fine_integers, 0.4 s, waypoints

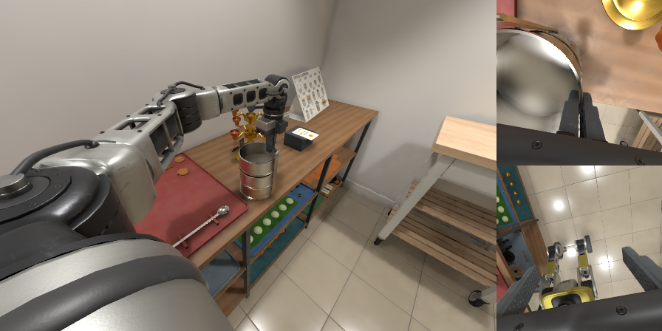R 370 -163 1253, 0 0 -100, 0 -100 0, 110. L 548 393 964, 0 0 -100, 100 -4 0, 4. Base. Head 45 38. Camera 101 61 1314, 56 56 -62, 71 -71 0
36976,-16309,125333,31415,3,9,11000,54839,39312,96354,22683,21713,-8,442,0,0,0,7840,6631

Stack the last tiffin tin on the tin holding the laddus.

36956,-16310,125337,31418,4,2,11000,54838,39310,95554,22687,21714,23,0,-24,1,-1,7826,6633
